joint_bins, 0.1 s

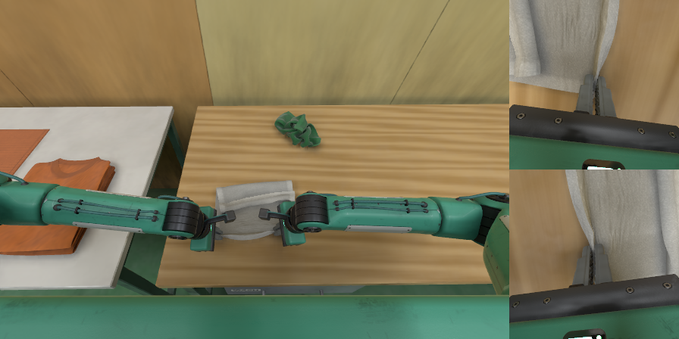R joints 52 41 -91 124 41 -69 -10, 402 -71 816, 18 28 -94, 97 11 22, 4. L joints 64 45 -106 128 40 -62 4, 389 110 816, 20 -25 -95, -98 0 -20, 5. Torso joints 692. Base. Head 0 52. Camera 128 0 1476, 61 0 -79, 0 -100 0

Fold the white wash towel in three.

128 128 128 128 128 128 128 0 128 128 128 128 128 128 128 9 128 128 128 128 128 128
